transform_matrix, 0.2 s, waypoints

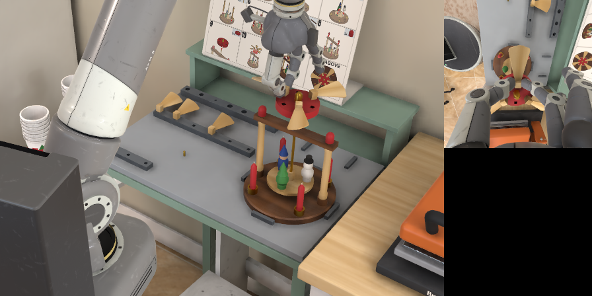R 622 -172 299, 10 2 -99, 96 -25 10, 9, tips 0 -17 176, 30 95 176, 0 16 178, -30 98 175. Camera -658 -502 1095, 76 28 -59, 35 -94 2
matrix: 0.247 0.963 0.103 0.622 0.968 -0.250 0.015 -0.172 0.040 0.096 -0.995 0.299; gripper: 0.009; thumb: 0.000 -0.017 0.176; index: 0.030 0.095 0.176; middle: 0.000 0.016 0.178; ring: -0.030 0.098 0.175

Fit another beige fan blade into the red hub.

matrix: 0.248 0.963 0.104 0.622 0.968 -0.251 0.015 -0.172 0.041 0.096 -0.995 0.297; gripper: 0.000; thumb: 0.000 -0.009 0.173; middle: 0.000 0.005 0.173
